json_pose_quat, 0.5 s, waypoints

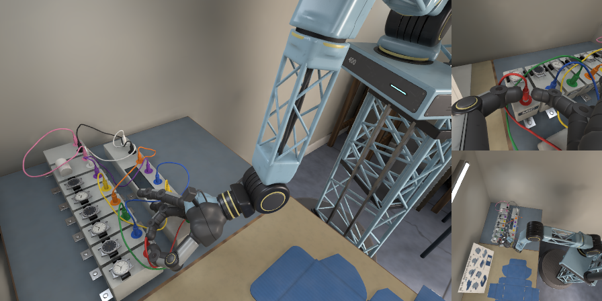R 804 320 94, 90 9 -42, 9 -100 -1, 13, tips 0 -19 158, 30 122 159, 0 17 160, -30 122 159. Base. Camera 756 662 612, -22 -76 -61, -97 21 9
{"arm": {"position": [0.804, 0.320, 0.094], "rotation": [0.028, -0.842, -0.036, -0.537], "gripper": 0.013, "thumb": [0.000, -0.019, 0.158], "index": [0.030, 0.122, 0.159], "middle": [0.000, 0.017, 0.160], "ring": [-0.030, 0.122, 0.159]}, "base": [0.000, 0.000, 0.000]}

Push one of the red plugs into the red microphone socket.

{"arm": {"position": [0.812, 0.321, 0.102], "thumb": [0.000, -0.019, 0.157], "index": [0.030, 0.124, 0.156], "middle": [0.000, 0.016, 0.160], "ring": [-0.030, 0.125, 0.157]}}
